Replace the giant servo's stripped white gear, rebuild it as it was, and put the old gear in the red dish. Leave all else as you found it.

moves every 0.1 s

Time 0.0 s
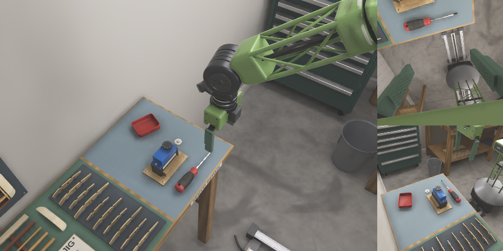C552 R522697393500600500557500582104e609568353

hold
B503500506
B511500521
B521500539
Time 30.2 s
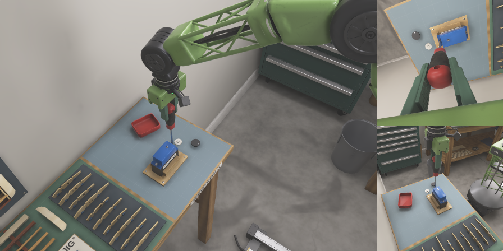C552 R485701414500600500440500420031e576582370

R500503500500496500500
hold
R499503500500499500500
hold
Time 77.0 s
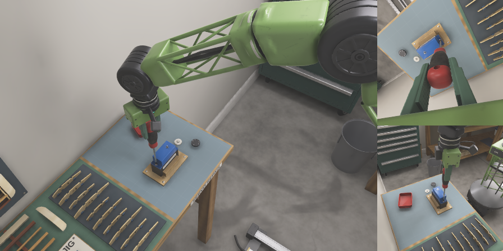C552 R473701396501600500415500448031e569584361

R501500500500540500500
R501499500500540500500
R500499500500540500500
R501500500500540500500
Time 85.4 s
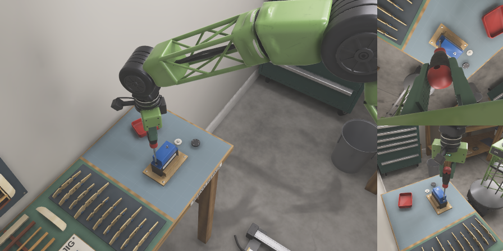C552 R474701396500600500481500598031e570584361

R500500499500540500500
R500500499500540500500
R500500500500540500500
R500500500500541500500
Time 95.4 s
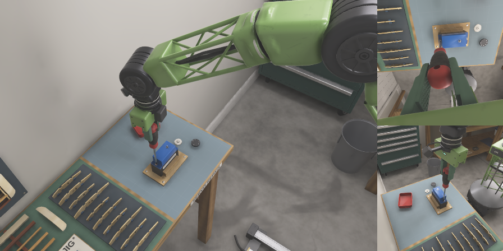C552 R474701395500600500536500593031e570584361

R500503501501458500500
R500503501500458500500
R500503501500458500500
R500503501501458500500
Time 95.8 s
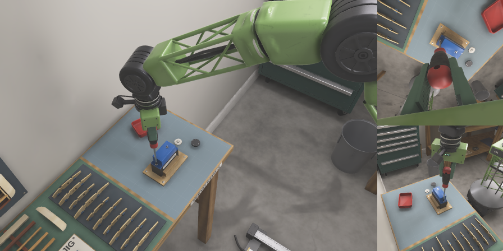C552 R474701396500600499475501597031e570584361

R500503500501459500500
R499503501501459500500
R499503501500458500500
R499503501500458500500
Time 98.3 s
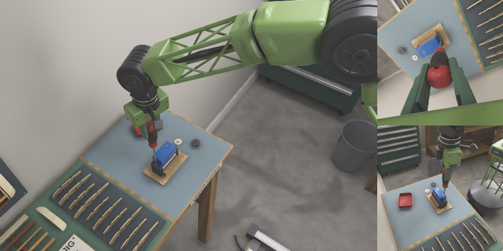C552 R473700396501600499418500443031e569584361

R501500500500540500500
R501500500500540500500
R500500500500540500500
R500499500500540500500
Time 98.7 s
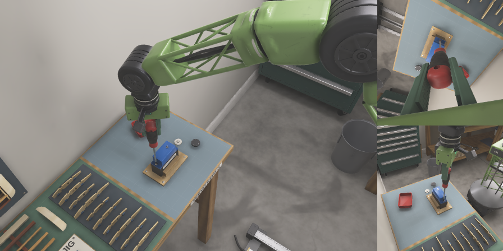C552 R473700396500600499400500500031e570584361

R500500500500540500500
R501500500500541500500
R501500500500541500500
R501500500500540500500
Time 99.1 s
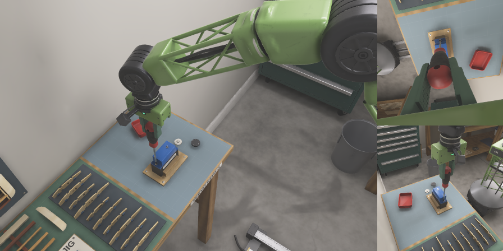C552 R474700396500600499418500558031e570584361

R500500499500540500500
R500500499500540500500
R500500499500540500500
R500500500500540500500
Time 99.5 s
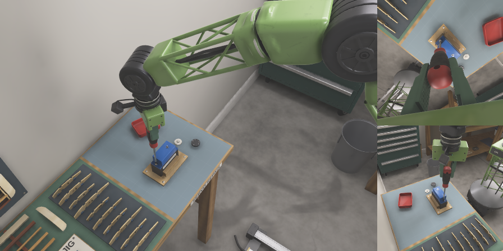C552 R474700396499600500466500594031e570583361

R500500500500541500500
R500500499500541500500
R500500499500540500500
R500500500500540500500
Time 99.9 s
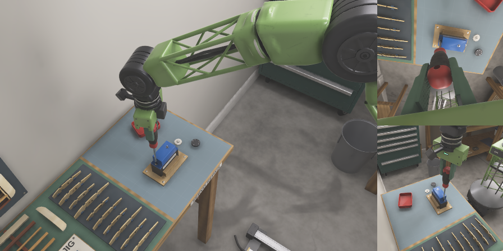C552 R474700395499600500526500596031e571583361

R500500500500540500500
R500500500500540500500
R500500499501541500500
R500500499500541500500
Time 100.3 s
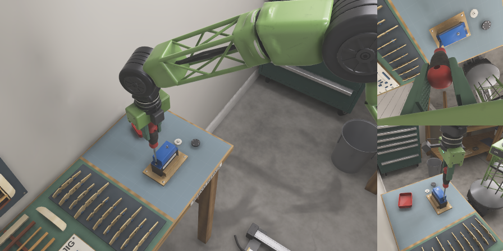C552 R474700395500600501577500563031e570583360

R499500500500540500500
R499500501500540500500
R499499500500540500500
R500499500500540500500
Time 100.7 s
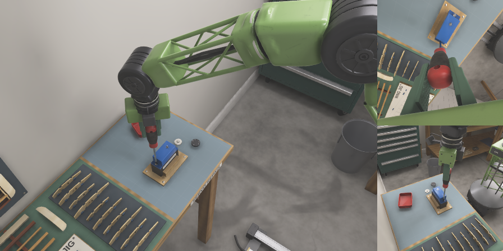C552 R473700395500600501600500508031e570584360

R500500500500541500500
R499500500500541500500
R499500500500540500500
R500501500500532500500
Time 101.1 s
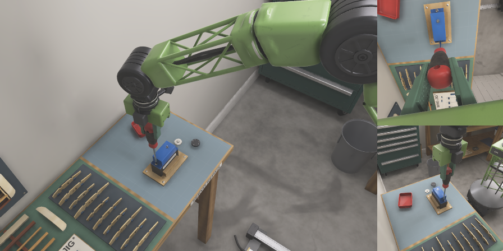C552 R473700395500600500587500450031e570584360

R500503500500517500500
R500503500500497500500
R500502500500476500500
R501502500500464500500
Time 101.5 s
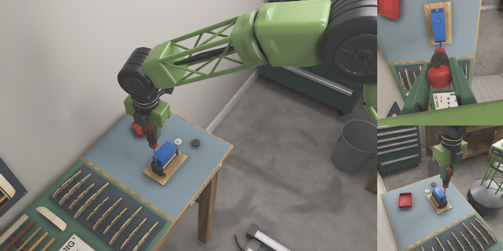C552 R473701395500600501593500463031e570584360

R501502500500460500500
R500503500500458500500
R500503500500458500500
R500503500500459500500
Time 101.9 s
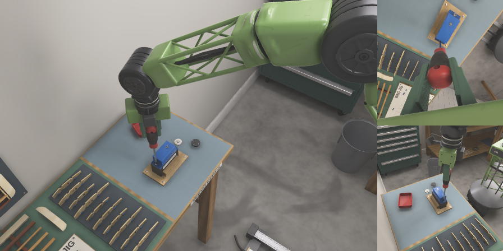C552 R473701395499600500597500523031e570584360

R501502500500459500500
R501502501500458500500
R501503501500458500500
R500503501501458500500
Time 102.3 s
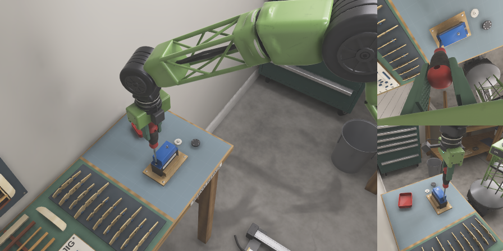C552 R474701395499600500567501575031e570583361

R500503500501458500500
R500502501501459500500
R500502501500459500500
R500503501501458500500
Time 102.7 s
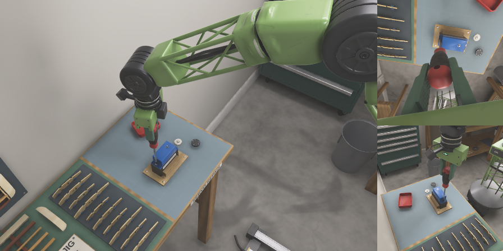C552 R474701396499600499512501599031e570583361

R500503501501458500500
R499503501501458500500
R499502501500458500500
R499502501501459500500
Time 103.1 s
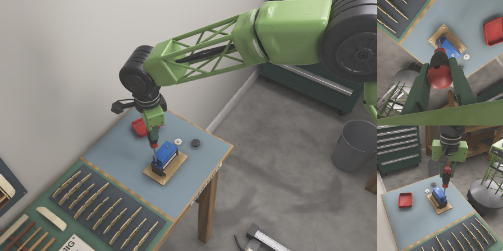C552 R474701396500600499452501588031e570584361

R500503501501459500500
R499503501501458500500
R499503501500458500500
R499502500500458500500
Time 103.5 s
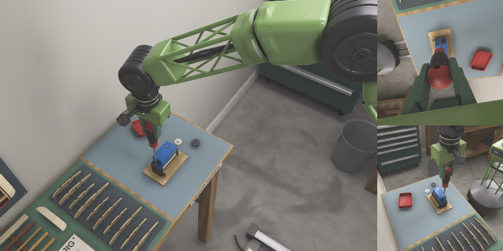C552 R474701396500600499410501544031e570584361

R499502500501458501500
R499502500501459501500
R499503500500459500500
R499503500500458500500
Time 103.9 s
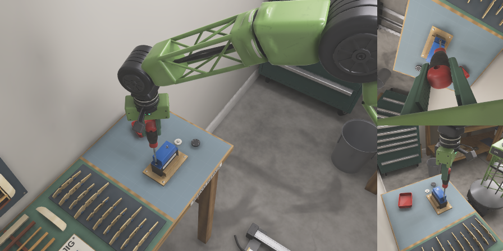C552 R473701396501600499401500485031e570584361

R499502500500458500500
R499502500500458500500
R499502500500459501500
R500503499500459501500
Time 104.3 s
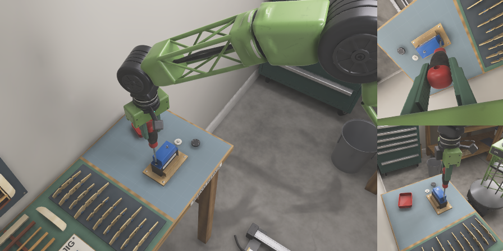C552 R473701396501600499423500437031e569585361

R499503499500463500500
R499503499500478500500
hold
hold
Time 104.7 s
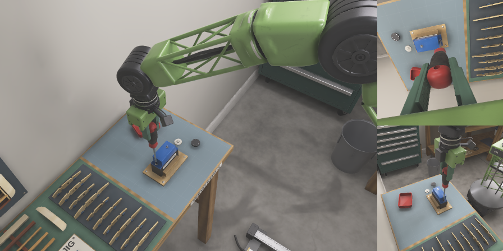C552 R473701396501600500448500414031e569585361

hold
R500500500
R500498500500502500500
R500498500500516500500
R500499500500532501500
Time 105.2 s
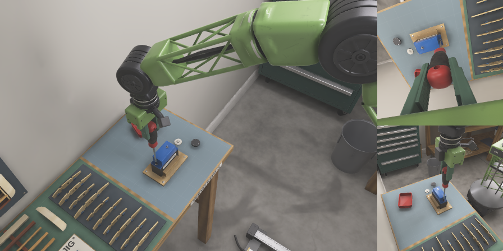C552 R473700396501600500434500425031e569584361

R501500501500539500500
R501500500500540500500
R500500500500540500500
R500499500500540500500
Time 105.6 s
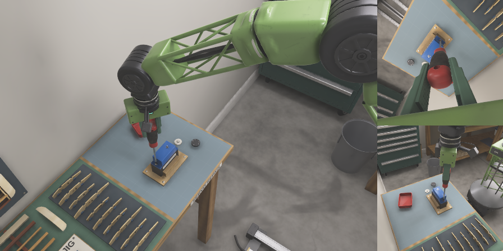C552 R473700396500600499403500476031e570584361

R500500500500541500500
R501500500500541500500
R501500500500540500500
R501500500500540500500
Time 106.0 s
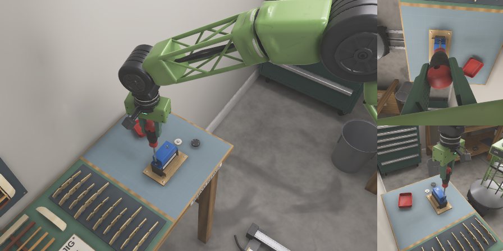C552 R474700396500600499407500536031e570584361

R500500500500540500500
R500500500500540500500
R500500499500540500500
R501500499501541500500
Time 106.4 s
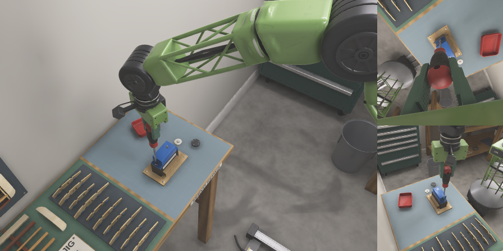C552 R474700396500600500444500583031e570584361

R500500499500541500500
R500500500500540500500
R500500500500540500500
R500500500500540500500
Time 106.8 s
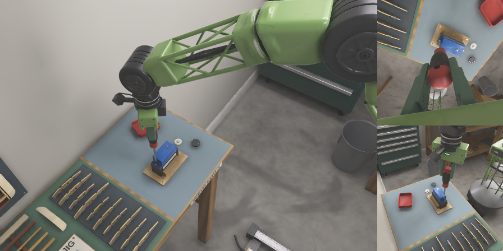C552 R474700396500600500502500600031e571583361

R500500500500540500500
R500500499500541500500
R500500499501541500500
R500500499501540500500
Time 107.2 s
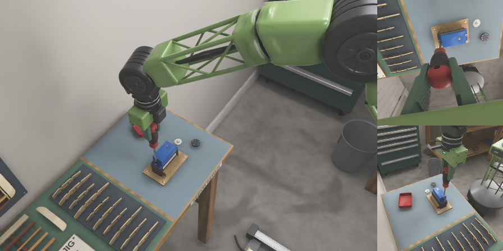C552 R474700395500600500553500585031e570583360

R499500500500540500500
R500500500500540501500
R500500500500540501500
R499499500500541500500
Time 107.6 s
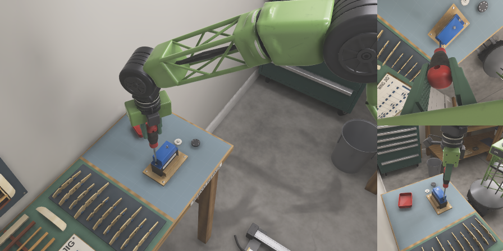C552 R474700395499600501592500539031e571583360

R499500500500541500500
R499500500500540500500
R500499500500540500500
R499500501500540500500
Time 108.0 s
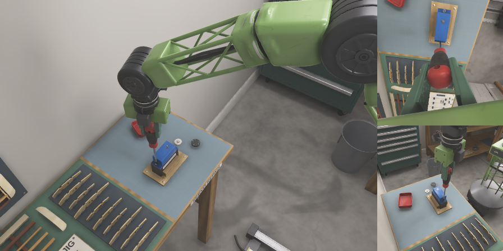C552 R473700395500600501596500471031e570584360

R499500501500539500500
R500501500500527500500
R500504500
R500504500500488500500
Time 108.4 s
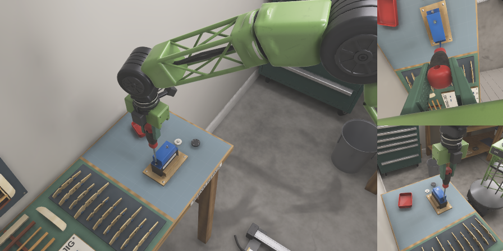C552 R473701395500600501583500445031e570584360

R500503500500470500500
R501502500500461500500
R501502500500459500500
R501502500500458500500
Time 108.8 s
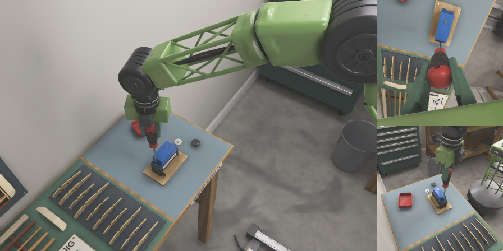C552 R473701395500600500600500490031e570584360

R501502500500458500500
R500502500501459500500
R500502500501459500500
R500502501500458500500
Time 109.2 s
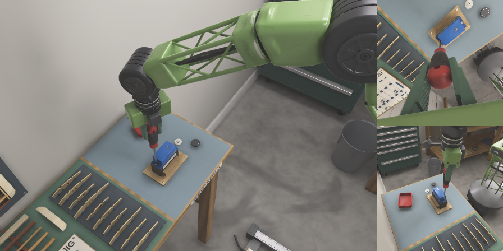C552 R474701395499600500583500556031e570583360

R500502501500458500500
R500502501501459500500
R500502500501459500500
R500502501501458500500
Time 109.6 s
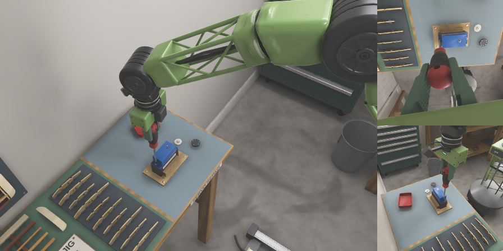C552 R474700395499600500536500593031e570583361

R500502501500458500500
R500502501501458500500
R500502501501458500500
R500502501501459500500
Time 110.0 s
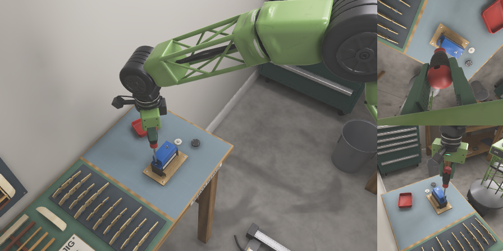C552 R474700396499600499475500597031e570583361

R500502501500459500500
R499502501501458500500
R499502501501458500500
R499502500501459500500
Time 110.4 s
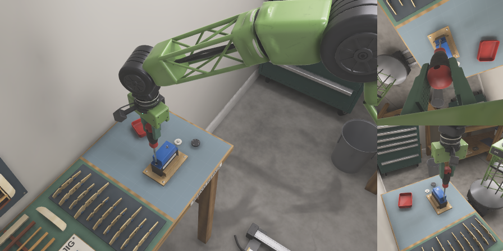C552 R474700396500600499424501565031e570584361

R499502501501459500500
R499502500501458500500
R499502500500458500500
R499502500500458501500
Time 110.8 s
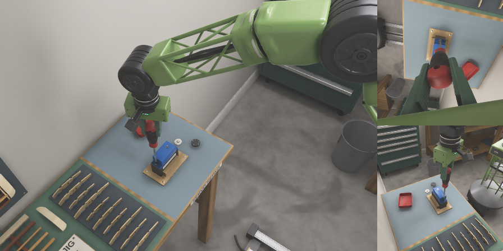C552 R473700396500600499401500517031e570584361

R499502500500459500500
R499502500501459500500
R499502500500458500500
R500502500500458501500
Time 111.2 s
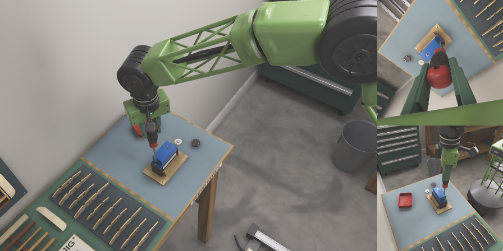C552 R473700396501600499413500450031e569584361

R500502500500458501500
R499502499501459500500
R499502499501469500500
R499502500500485500500
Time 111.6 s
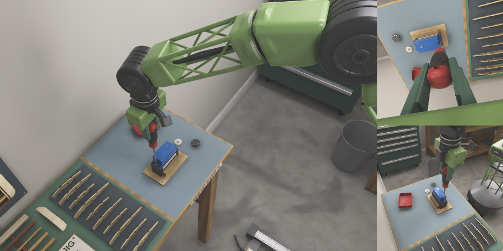C552 R473700396501600500448500415031e569584361

hold
hold
hold
R500500499
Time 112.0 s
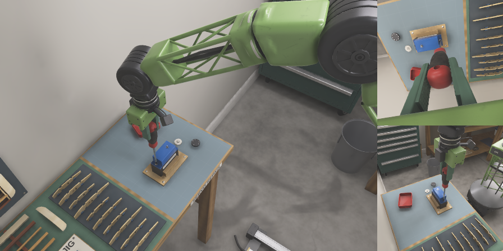C552 R473700396501600500448500414031e569585361

R500498500500502501500
R500498500500517501500
R500498500500532500500
R500500500500539500500
